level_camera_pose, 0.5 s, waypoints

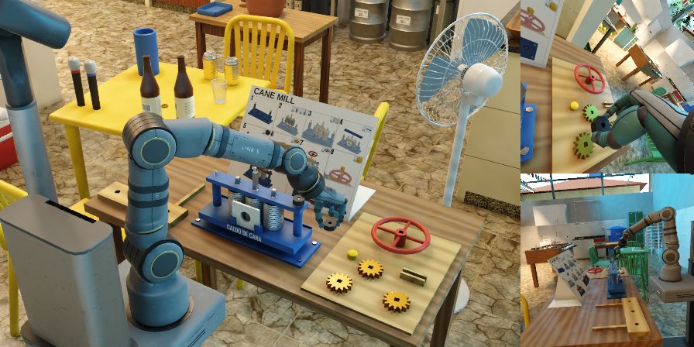R 162 833 1134, 1 100 -1, 99 -1 14, 16, tips 13 19 104, 13 56 105, 5 38 53. Base. Camera 985, 0 52 85, 100 0 0
R541708534501600499599499514016t500500500i500500500m500500500 B500500500

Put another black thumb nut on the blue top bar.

R520689551501600499570500571001t501510498i501490497
